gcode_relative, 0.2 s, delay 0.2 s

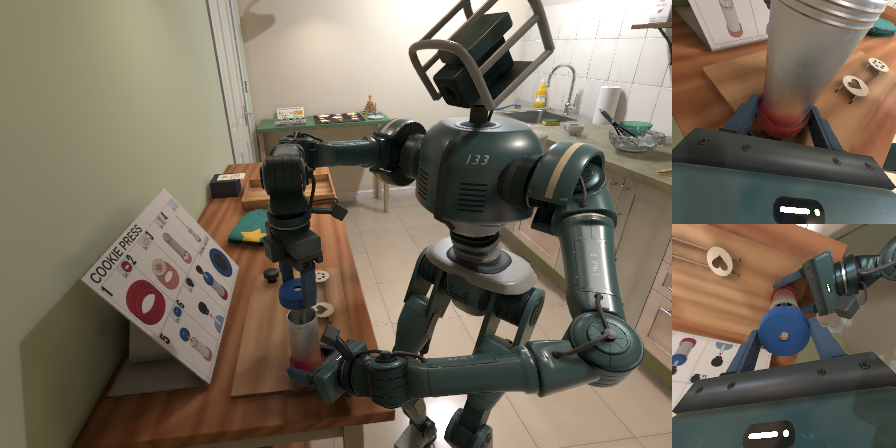R 536 -14 196, 0 1 -100, 10 100 1, 66. L 537 -8 30, 11 -90 -42, -99 -12 -1, 67. Base. Camera 817 449 582, -56 -70 -44, -76 65 -5

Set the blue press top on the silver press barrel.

T1 G91 G1 X-0.1 Y0.0 Z-17.4 A0.0 B0.0 C0.0 S56.5
T2 G91 G1 X0.0 Y0.0 Z0.0 A0.0 B0.0 C0.0 S56.8
